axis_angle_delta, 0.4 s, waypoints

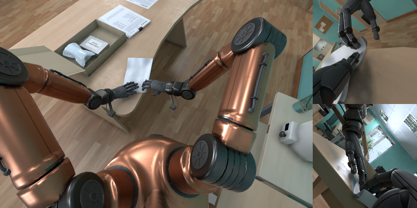R 428 -78 756, 31 46 -83, 46 69 56, 43, tips 12 11 104, 18 67 105, 4 68 105, -10 68 102. L 439 38 723, 11 -17 -98, -50 84 -20, 25, tips 46 -87 62, 23 -120 82, 5 -129 85, -15 -121 82. Camera 40 -16 1400, 43 -12 -90, -26 -97 0

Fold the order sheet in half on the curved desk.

right position: -0.6 -0.8 -1.5; rotation: 0.86 -0.52 0.00 6.8; gripper: 4.4; thumb: 0.0 0.0 0.0; index: 0.0 0.0 0.1; middle: 0.0 0.0 0.0; ring: 0.0 0.1 -0.1
left position: -0.3 0.1 -0.4; rotation: 0.78 0.57 -0.26 1.8; gripper: 1.0; thumb: 0.0 0.0 0.0; index: 0.0 0.0 0.0; middle: 0.1 1.2 1.1; ring: 0.0 -0.1 0.0
